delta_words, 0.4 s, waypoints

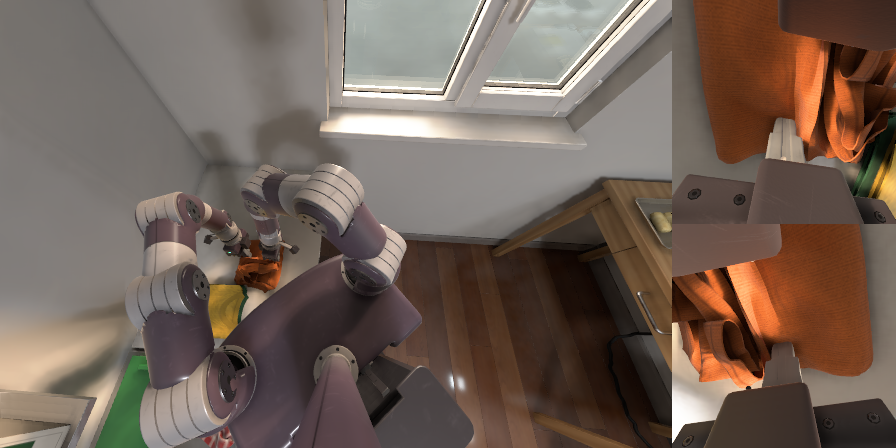R -241 864 277, -11 98 -14, 12 15 98, 0. L -357 863 290, 9 98 -17, -12 -16 -98, 0. Base. Camera 889, 0 90 45, 100 0 0

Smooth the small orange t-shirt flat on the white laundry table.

R right 0 tipaway 0 open 1 L right 1 down 1 near 1 B500500500
